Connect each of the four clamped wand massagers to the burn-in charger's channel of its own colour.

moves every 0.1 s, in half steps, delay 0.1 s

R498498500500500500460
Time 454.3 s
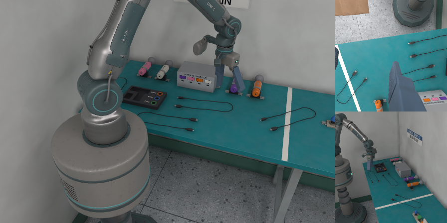C537 R553667514500600499429500571090e485543479

R495494507502494498460
R492488517503484494460
R485480530505470487460
R481476542506456483470
R477472549508450481500
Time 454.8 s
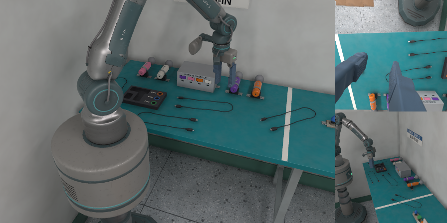C537 R551664518505600502419503559043e482542479

R477472551508448481500
R477470551506448479500
R475472549506448479500
R471472549504448479500
R471472549504450479500
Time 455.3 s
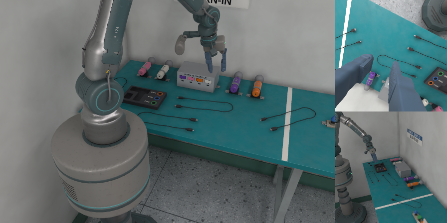C537 R545657533521597515402519511037e469537477

R471474549504450479500
R471474547502450478500
R467476548500450478500
R465476548500448478500
R465480548498448478500
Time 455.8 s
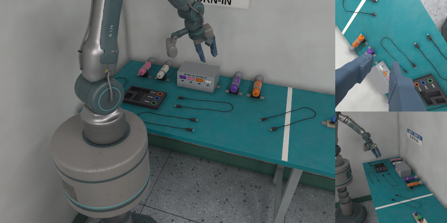C537 R537651546530592527414538467037e462535475

R463480546498450478500
R461482547496450480500
R459484545496450480500
R459486545494450479500
R456486543494450479500
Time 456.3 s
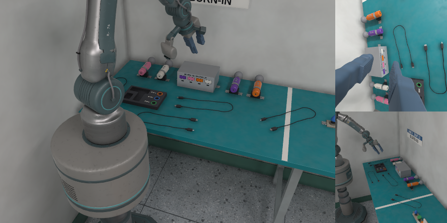C537 R528647558532587537442549434037e458534475

R454488543492450479500
R454492541490450479500
R460494537492456483500
R469496526495468489500
R479498514495482494500
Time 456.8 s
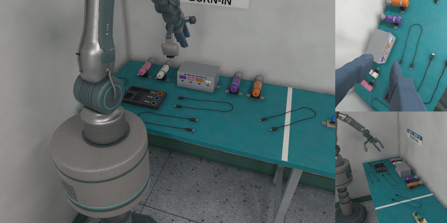C537 R517645568530585543484549414037e455534476

R490498503498492498500
hold
hold
hold
hold
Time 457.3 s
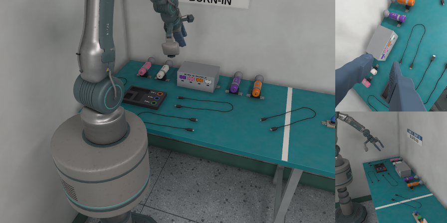C537 R516645570529585544490548413037e455534476

hold
R498496496
hold
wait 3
R500502498
R500512498e502516502
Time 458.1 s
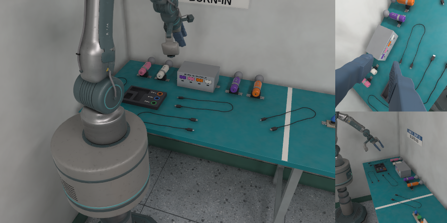C537 R516645569529585544490548413037e455534476

R500522498e500528502
R498532498e500538500
R498536498e500540502
R498548498e505544506
R500550498e505544508
